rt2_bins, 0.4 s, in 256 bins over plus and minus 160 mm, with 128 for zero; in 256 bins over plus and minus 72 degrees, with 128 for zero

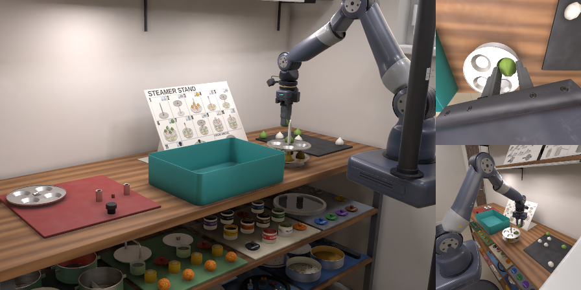R 536 130 147, 1 0 -100, 51 -86 0, 30. Base. Camera -971 1285 543, 84 -48 -26, -49 -87 3

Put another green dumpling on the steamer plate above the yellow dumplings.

0 104 172 109 128 128 143 188 128 128 128
